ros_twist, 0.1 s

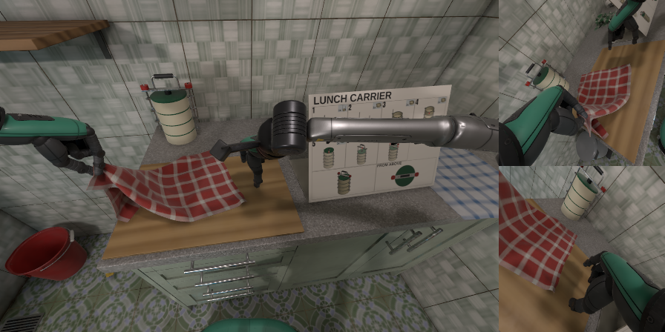R 439 -4 1027, 3 1 -100, 93 37 3, 48, tips 15 10 124, 15 102 125, 6 43 74, -10 41 66, -21 39 59. L 362 303 1111, -1 -2 -100, -88 48 0, 0, tips 8 -46 121, 18 -50 124, 7 -46 62, -11 -43 55, -22 -42 51. Base. Head 0 40. Camera 114 0 1364, 72 0 -69, 0 -100 0

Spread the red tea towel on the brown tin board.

right_twist: {linear: {x: 0.004, y: 0.039, z: -0.071}, angular: {x: 0.08, y: 0.01, z: 0.01}}
right_gripper: {position: 0.042}
right_thumb: {thumb_x: 0.000, thumb_y: 0.059, thumb_z: 0.000}
right_index: {index_x: 0.000, index_y: 0.000, index_z: 0.000}
right_middle: {middle_x: 0.000, middle_y: 0.000, middle_z: 0.000}
right_ring: {ring_x: 0.000, ring_y: 0.000, ring_z: 0.000}
right_little: {little_x: 0.000, little_y: 0.000, little_z: 0.000}
left_twist: {linear: {x: -0.002, y: 0.004, z: -0.021}, angular: {x: 0.00, y: 0.00, z: 0.00}}
left_gripper: {position: 0.000}
left_thumb: {thumb_x: 0.000, thumb_y: 0.000, thumb_z: 0.000}
left_index: {index_x: 0.000, index_y: 0.000, index_z: 0.000}
left_middle: {middle_x: 0.000, middle_y: 0.000, middle_z: 0.000}
left_ring: {ring_x: 0.000, ring_y: 0.000, ring_z: 0.000}
left_little: {little_x: 0.000, little_y: 0.000, little_z: 0.000}
cmd_vel: {linear: {x: 0.000, y: 0.000}, angular: {z: 0.00}}
head: {pan: 0.00, tilt: 0.00}
